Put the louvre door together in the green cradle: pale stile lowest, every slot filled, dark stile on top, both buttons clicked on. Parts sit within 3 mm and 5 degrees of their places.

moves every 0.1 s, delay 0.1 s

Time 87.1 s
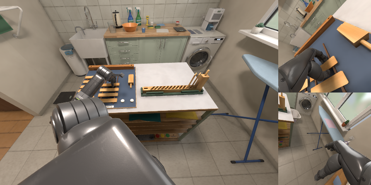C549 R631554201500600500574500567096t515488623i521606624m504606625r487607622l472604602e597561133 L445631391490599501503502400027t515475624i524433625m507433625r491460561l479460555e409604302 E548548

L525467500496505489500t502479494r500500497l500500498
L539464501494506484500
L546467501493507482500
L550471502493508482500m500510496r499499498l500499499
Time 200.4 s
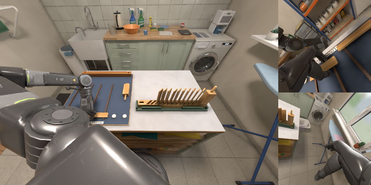C549 R634554229500600500559500581096t515488623i521606624m504606625r487607622l472604602e615561155 L423633321510599501502499600030t515476625i524431626m507431626r490460566l478461560e383540299 E536548

Lt501489497i499504499m500504498r500500499l500500499
Lt502480494i498507497m499508496r500500497l501500497
Lt503476492i498511496m499511495
L502494501i499512497r500500497
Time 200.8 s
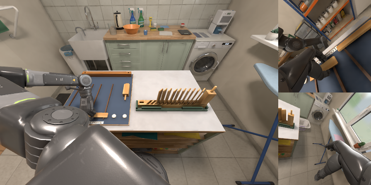C549 R634554229500600500559500581096t515488623i521606624m504606625r487607622l472604602e615561155 L422633320510599501502499600027t515474624i523432625m506432625r490460564l479461558e383540299 E536548

L502484501500499500500t502477493i499513497m500512496r500500497l501500498
L508479502499495499500l501500498
L518480504497488498500r500500497l500500498
L525485506495483497500r500499497l500500498e500507502
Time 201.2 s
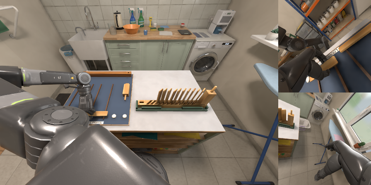C549 R634554229500600500559500581096t515488623i521606624m504606625r487607622l472604602e615561155 L424628321511599501497500600026t516474624i524432625m507432625r490460561l479461555e382538297 E536548

L529489508494481497500
L528492508493481498500t501477493r500499498l500499498
L529493507493481498500
L528493506492481498500
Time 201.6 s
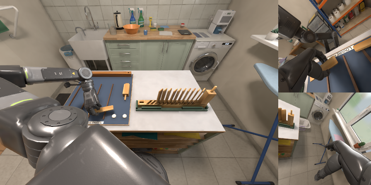C549 R634554229500600500559500581096t515488623i521606624m504606625r487607622l472604602e615561155 L436623323514599496472508596026t515474624i524432625m507432625r490459558l479460553e383542300 E536548

L528493506491481498500r500499499l500499499
L528492507490481499500
L527492507490482499500
L527492508489483499500t502477493r499499499l500499499
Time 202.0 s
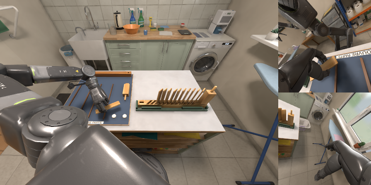C549 R634554229500600500559500581096t515488623i521606624m504606625r487607622l472604602e615561155 L447620325518598487449520583026t515474624i524432625m507432625r490458557l478459552e384544304 E536548

L526491508489483499500
L526491507488484500500
L525491507488484500500
L525491507487484500500
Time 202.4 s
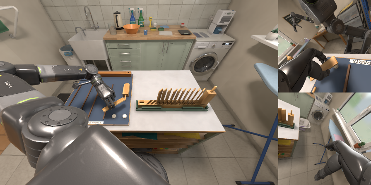C549 R634554229500600500559500581096t515488623i521606624m504606625r487607622l472604602e615561155 L457617327522595477431532565026t515474624i524432625m507432625r489458556l478458551e386546308 E536548

L525490508486484500500
L525490509486485500500
L524490509486485500500
L524489509485486501500
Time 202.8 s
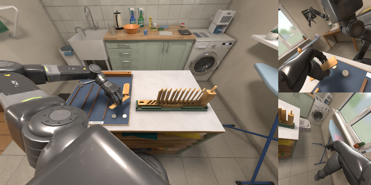C549 R634554229500600500559500581096t515488623i521606624m504606625r487607622l472604602e615561155 L467613330528589465420542542026t515474624i524432625m507432625r489458556l478458551e388549311 E536548

L523489509484486501500
L523489510484486501500
L522490509484487501500
L522490509484488501500
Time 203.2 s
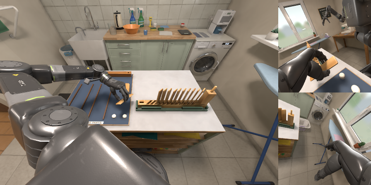C549 R634554229500600500559500581096t515488623i521606624m504606625r487607622l472604602e615561155 L476609333535581452413547516026t515474624i524432625m507432625r489458556l478458551e391551314 E536548

L522490509484488501500
L521490510483488501500
L521491510483488501500
L520491510483489501500
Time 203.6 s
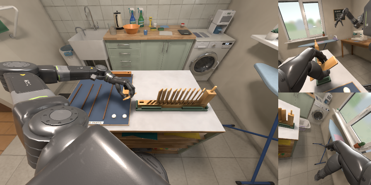C549 R634554229500600500559500581096t515488623i521606624m504606625r487607622l472604602e615561155 L485604336542569441412546491026t515474624i524432625m507432625r489458556l478458551e393553317 E536548

L520491510483490501500
L521492510482490501500
L521493510482490501500
L520493510481490501500
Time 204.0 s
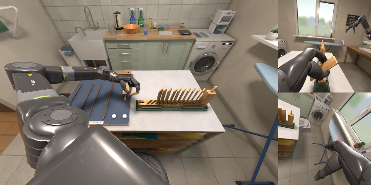C549 R634554229500600500559500581096t515488623i521606624m504606625r487607622l472604602e615561155 L493601339550554433414540468026t515474624i524432625m507432625r489458556l478458551e396556320 E536548

L520493510481490502500
L520495509482491502500
L521495508482492501500
L521497507482492501500
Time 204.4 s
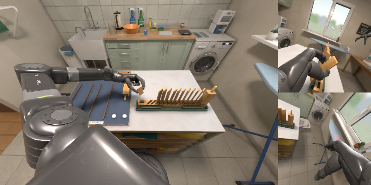C549 R634554229500600500559500581096t515488623i521606624m504606625r487607622l472604602e615561155 L501598342558537428419527449026t515474624i524432625m507432625r489458556l478458551e398559323 E536548

L522498506481492501500
L524501503481492502500
L527503500481492502500e512506510
L527506496484494501500
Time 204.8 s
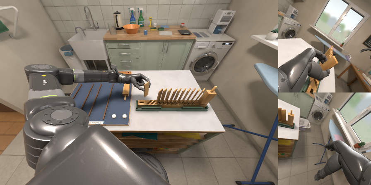C549 R634554229500600500559500581096t515488623i521606624m504606625r487607622l472604602e615561155 L511597344565519427425510435026t515474624i524432625m507432625r489458556l478458551e402562326 E536548

L524507492490496501500
L517507491495498500500
L508503495498499500500
L502501499t503477493r500499500
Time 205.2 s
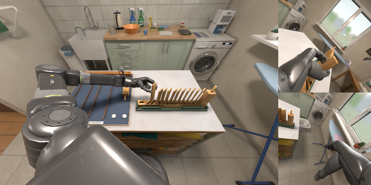C549 R634554229500600500559500581096t515488623i521606624m504606625r487607622l472604602e614561155 L519599341569510428428501431026t515474624i524432625m507432625r489458556l478458551e405564329 E536548

hold
hold
hold
L503500497501499501500
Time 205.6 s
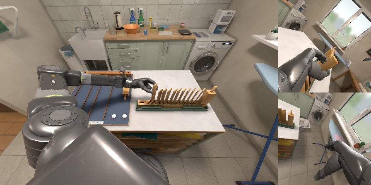C549 R634554229500600500559500581096t515488623i521606624m504606625r487607622l472604602e614561155 L519599341569510428428500431026t516474624i524432625m507432625r490457556l478458551e406564329 E536548

L506501494501499502500
L505503495501500502500
L502506498
L501511500
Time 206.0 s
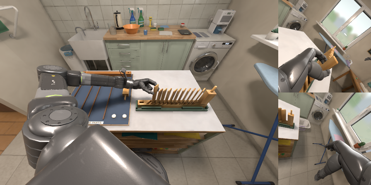C549 R634554229500600500559500581096t515488623i521606624m504606625r487607622l472604602e614561155 L521600339569513429428500430026t516474624i524432625m507432625r490457556l478458551e406565329 E536548

L500515500
L500517501
L500515501
L500509500
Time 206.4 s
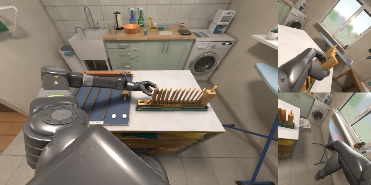C549 R634554229500600500559500581096t515488623i521606624m504606625r487607622l472604602e614561155 L521606339569513429428500430026t516474624i524432625m507432625r490457556l478458551e408568330 E536548

L500504500
hold
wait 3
L499500500
hold
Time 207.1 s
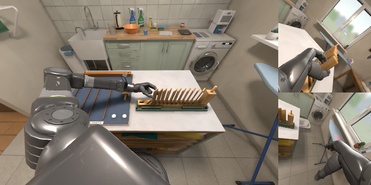C549 R634554229500600500559500581096t515488623i521606624m504606625r487607622l472604602e614561155 L521608339569513429428500430026t516474624i524432625m507432625r490457556l478458551e408568330 E536548

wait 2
Lt501488497i499506498m499506498
L500501500t501500500i500501500m500501500
Lt500501500i500499500m500499500
Lt500501500i500498500m500498500
Lt500501500i500498500m500498500
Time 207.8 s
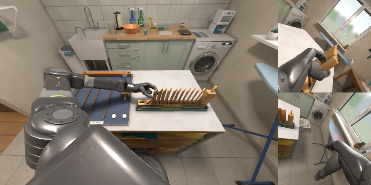C549 R634554229500600500559500581096t515488623i521606624m504606625r487607622l472604602e614561155 L521608339569513429428500430030t516476625i524431626m507431626r490457556l478458551e408568330 E536548

Lt500502500i500497500m500498500
Lt499505500i500496500m500496500r500502503l501502502
L499499502t499504500r500503504l500501503
L494498506r500502507l501502506
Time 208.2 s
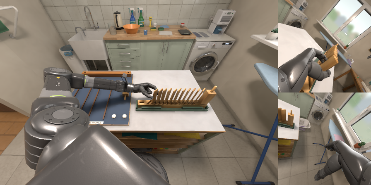C549 R634554229500600500559500581096t515488623i521606624m504606625r487607622l472604602e614561155 L521608339569513429428500430037t516479625i524427626m507427626r490458558l478459552e408568330 E536548

L489497511l500500504
L487496514r500500504l500500502
L489497513l500500502
L493498508r500500502
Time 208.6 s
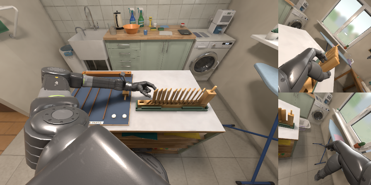C549 R634554229500600500559500581096t515488623i521606624m504606625r487607622l472604602e614561155 L517607343569513429428500430040t515480625i524426626m507426626r490460564l478460557e406566329 E536548

L497499504r500500502
Ll501500501
hold
hold
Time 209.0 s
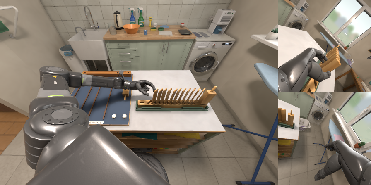C549 R634554229500600500559500581096t515488623i521606624m504606625r487607622l472604602e614561155 L516607344569513429428500430040t515480625i524426626m507426626r490460566l479460559e406566329 E536548

Li499499500m499501499
Lt500507501i498491502m499510495
Lt499519501i495479501m498522479l500501501
Lt500527499i494475499m500528461
Lt500524497i494479496m501519457
Li495489497m501507473
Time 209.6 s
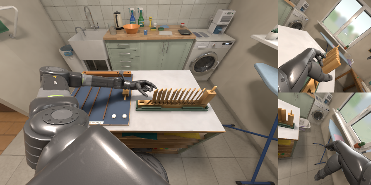C549 R634554229500600500559500581096t515488623i521606624m504606625r487607622l472604602e614561155 L516607344569513429428500430059t515502625i519402626m505453595r490460566l479461559e406566329 E536548

hold
Li499498500m500500496
Lt500501500
L498499502501501500500t500490501i500504501
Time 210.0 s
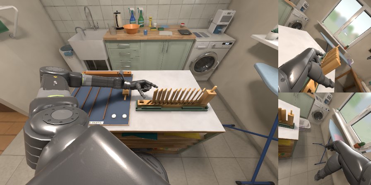C549 R634554229500600500559500581096t515488623i521606624m504606625r487607622l472604602e614561155 L516607344569513429428500430071t515512623i515395624m506456575r490460566l478461560e406566329 E536548

L494497505503503500500t500485501i500509501
L488494509506506499500t500485498i500512501
L479492511509510497500t500488492i500510500
L472491511512513496500t501487483i500510491
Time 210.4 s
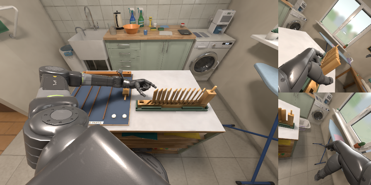C549 R634554229500600500559500581096t515488623i521606624m504606625r487607622l472604602e614561155 L512605346565516426424504435049t515496623i515407626m506456574r490460566l478461560e406565329 E536548

L467493509514514496500t501490486i500511486
L466494505514514496500t500495491i501510483
L465496502514515496500t500496497i501508490
L464497499514515496500i501503496
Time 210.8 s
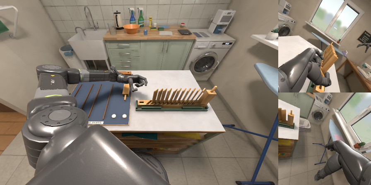C549 R634554229500600500559500581096t515488623i521606624m504606625r487607622l472604602e614561155 L499603349552527419414519452031t516485607i516422610m506456574r490460566l478461560e405563328 E536548

L464499497514515496500t500499500i500499500
L465500496514515496500t500494498i501505498m500500499r500500499l500500499
L466500495514515496500t500499499i500502499m500501500r501500500l501500500
L465500494514515496500
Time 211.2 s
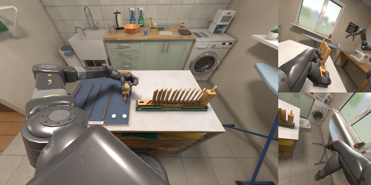C549 R634554229500600500559500581096t515488623i521606624m504606625r487607622l472604602e615561155 L484604348537541417408532475024t516480606i517426607m506456574r490460566l478461559e404562327 E536548

L466501493514515497500m500500501
L466502492513515497500r499500500
L466502491514516496500r499500500
L466502490514516496500
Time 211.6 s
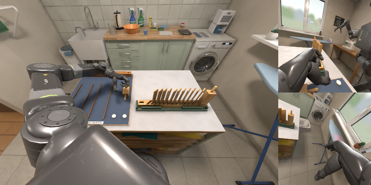C549 R634554229500600500559500581096t515488623i521606624m504606625r487607622l472604602e615561155 L470605345523556420408539501025t516481606i516426607m506457575r490460566l479461559e401560326 E536548

L466503490514515496500
L466504489514515496500
L467504489514515496500
L467503488514515497500
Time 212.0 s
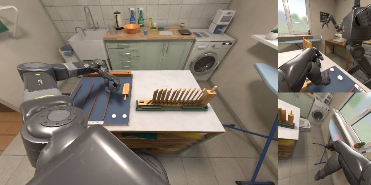C549 R634554229500600500559500581096t515488623i521606624m504606625r487607622l472604602e615561155 L455607341511570429413541528025t516481606i516426607m506456575r490460566l479461560e397557322 E536548

L467504488513515497500
L466504488514515496500
L467505488514515496500
L466505487514515496500
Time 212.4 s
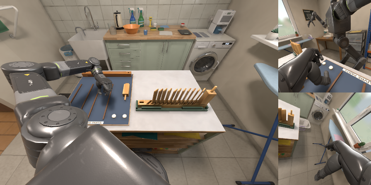C549 R634554229500600500559500581096t515488623i521606624m504606625r487607622l472604602e615561155 L441609337502582443423538552025t516481606i516426607m506456575r490460566l479461560e392552316 E536548

L466505487513515497500
L467505487513514497500
L468506487514514496500e486488477
L467507486514515496500e485490473
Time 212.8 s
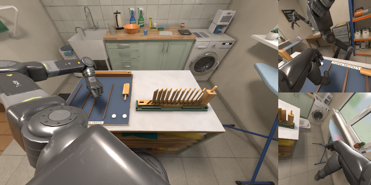C549 R634554229500600500559500581096t515488623i521606624m504606625r487607622l472604602e615561155 L427612332496592460438529573025t516481606i516426607m506456575r490460566l479461560e386547308 E536548

L467507486514515496500e486487471
L467507486514514497500e488486472
L467508486514514497500
L467508486514515496500
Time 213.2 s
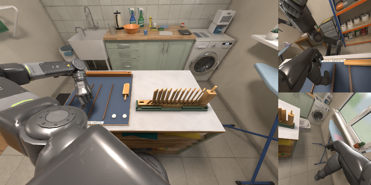C549 R634554229500600500559500581096t515488623i521606624m504606625r487607622l472604602e615561155 L414615327495598480455516588025t516481606i516426607m506456575r490460566l479461560e381541296 E536548

L467509486513515496500
L467509486514515496500
L467509486514515496500
L467510486514515497500e494491461
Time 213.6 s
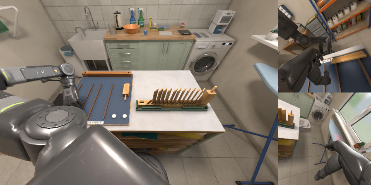C549 R634554229500600500559500581096t515488623i521606624m504606625r487607622l472604602e615561155 L401620322499600500475500597025t516481606i516426607m506456575r490460566l479461560e378536283 E536548

L467511486514514497500e496493461
L467512486514514496500e497496460
L468513486514515496500e499498461
L470514487512513497500e500500467
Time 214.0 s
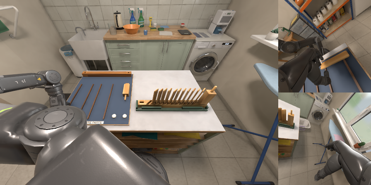C549 R634554229500600500559500581096t515488623i521606624m504606625r487607622l472604602e615561155 L387624317506598519494482598025t516481606i516426607m506456575r490460566l479461560e377534267 E536548

L475515490507508499500e500503480
L481513494
L491508498
L497502500500500500500
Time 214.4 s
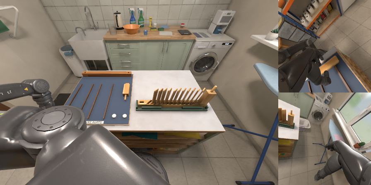C549 R634554229500600500559500581096t515488623i521606624m504606625r487607622l472604602e615561155 L378630314510596527503473596025t516481606i516426607m506456575r490460566l479461560e377535263 E536548

hold
hold
L501499501
hold
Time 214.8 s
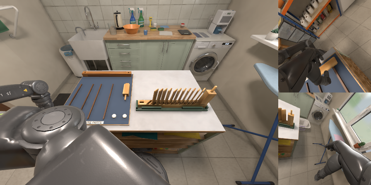C549 R634554229500600500559500581096t515488623i521606624m504606625r487607622l472604602e615561155 L378630313511596527503473596025t516481606i516426607m506456575r490460566l479461560e377535262 E536548

hold
L502499502
hold
hold
hold
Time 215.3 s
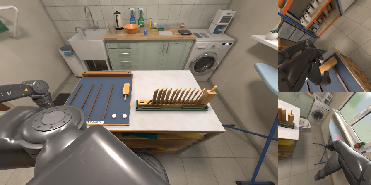C549 R634554229500600500559500581096t515488623i521606624m504606625r487607622l472604602e615561155 L378630314511596527503473596025t516481606i516426607m506456575r490460566l479461560e377535262 E536548

L501507501
L500514501
L500516501
L500514501
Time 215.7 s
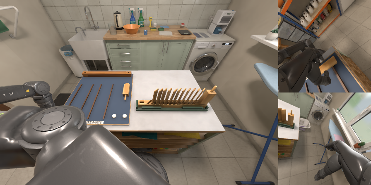C549 R634554229500600500559500581096t515488623i521606624m504606625r487607622l472604602e615561155 L378634314511596527503473596025t516481606i516426607m506456575r490460566l479461560e376536265 E536548

L501509500
L501503500
hold
hold
